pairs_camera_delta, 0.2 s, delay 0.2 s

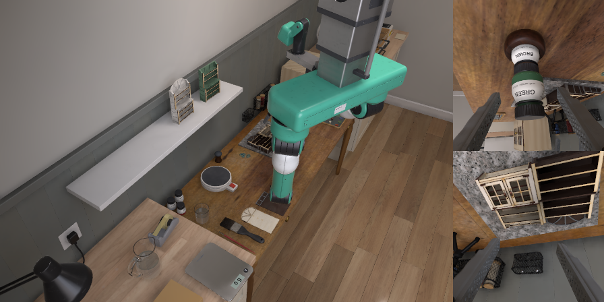R 255 -184 2126, -23 39 89, -83 40 -39, 80. L 303 71 1929, 15 7 99, -98 -13 16, 80. Base. Camera 1395, 0 -76 -65

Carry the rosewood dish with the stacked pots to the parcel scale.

R: rotation rx=+0.0 ry=+0.1 rz=-0.1 | L: position x=+0 y=+53 z=+42 rotation rx=+2.6 ry=+0.2 rz=-0.3 | base forward=+0 left=+0 turn_left=+0.0
